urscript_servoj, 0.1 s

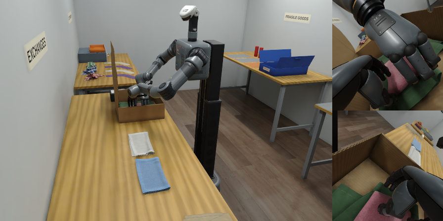R joints 13 62 -50 127 66 -57 -40, 362 -137 69, 0 -11 -99, -4 99 -11, 44, tips 17 17 124, 26 77 125, 6 77 125, -15 77 121. L joints 49 29 -76 95 70 -38 -22, 454 -123 71, -1 -12 -99, -1 99 -12, 44, tips 17 -16 123, 26 -77 124, 6 -77 124, -15 -77 121. Torso joints 763. Base. Camera 683 1683 860, -24 -88 -41, -97 25 1
servoj([0.2325, 1.0779, -0.8649, 2.2184, 1.1596, -0.9988, -0.6930]) # right
rq_move(139) # right
set_thumb([0.017, 0.017, 0.124]) # right
set_index([0.026, 0.077, 0.125]) # right
set_middle([0.006, 0.077, 0.125]) # right
set_ring([-0.015, 0.077, 0.121]) # right
servoj([0.8543, 0.4977, -1.3226, 1.6553, 1.2183, -0.6645, -0.3806]) # left
rq_move(138) # left
set_thumb([0.017, -0.016, 0.123]) # left
set_index([0.026, -0.077, 0.124]) # left
set_middle([0.006, -0.077, 0.124]) # left
set_ring([-0.015, -0.077, 0.121]) # left
set_torso([0.763])
set_base([0.000, 0.000, 0.0000])

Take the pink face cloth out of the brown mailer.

servoj([0.2351, 1.0582, -0.8901, 2.1862, 1.1388, -0.9929, -0.7193]) # right
rq_move(138) # right
set_thumb([0.017, 0.016, 0.124]) # right
set_index([0.027, 0.077, 0.125]) # right
set_ring([-0.016, 0.077, 0.121]) # right
servoj([0.8400, 0.4746, -1.3310, 1.6124, 1.2324, -0.6408, -0.4169]) # left
rq_move(137) # left
set_index([0.027, -0.077, 0.124]) # left
set_ring([-0.016, -0.077, 0.121]) # left
set_base([0.000, 0.000, -0.0001])
